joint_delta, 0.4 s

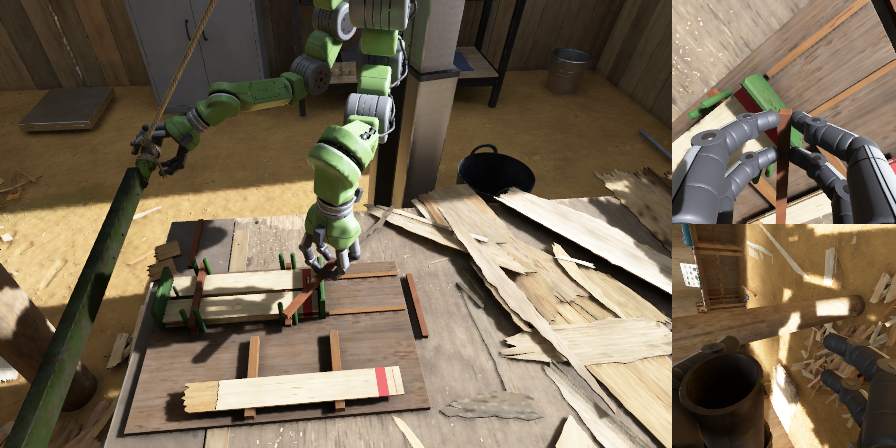R joints -29 -15 42 75 133 58 20, 611 -14 818, 87 4 -50, -50 -2 -87, 73, tips 18 -46 147, 18 42 146, -18 42 146, -18 -45 146. L joints 60 -25 83 56 116 159 2, 276 504 846, 6 -7 -100, -63 77 -9, 7, tips 18 12 146, 18 -11 146, -18 -12 146, -18 11 146. Torso joints 618. Base. Camera 413 994 1438, -21 -69 -69, -95 30 0

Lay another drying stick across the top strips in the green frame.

R500503490504499497503499t500501500i500500500m500500500r500502500 L439455482584514495757493t500492497i500513494m500511496r500488495 T498 B500500500
